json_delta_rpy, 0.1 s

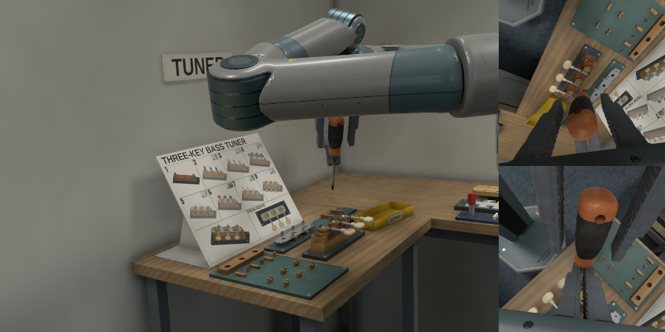R 479 -23 244, -21 36 -91, 87 50 -1, 5. L 464 5 295, 21 -36 -91, 86 50 0, 58. Base. Camera 67 1153 475, 47 -86 -19, -88 -46 -6

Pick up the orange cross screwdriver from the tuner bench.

{"right": {"grip": 0.00}, "left": {"position": {"x": 0.0, "y": -0.4, "z": -0.6}}}
